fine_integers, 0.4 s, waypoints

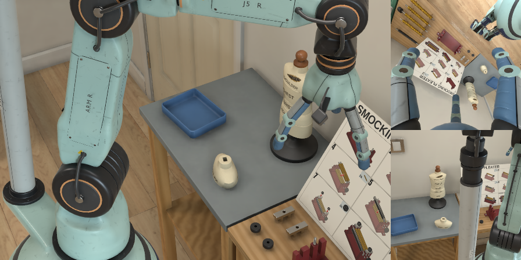R 275 -298 466, 0 0 -100, 0 100 0, 142, tips 0 -82 147, 71 41 147, -71 41 147. Base. Camera -375 -808 1206, 44 60 -67, 78 -62 -4
27514,-29810,46633,-6,31407,1,14210,0,-8181,14669,7074,4076,14674,-7073,4076,14674,0,0,0

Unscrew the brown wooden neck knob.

32307,-24520,44886,6684,30619,-30,11501,0,-6573,14606,5462,3147,14626,-5460,3147,14627,28,-2,0
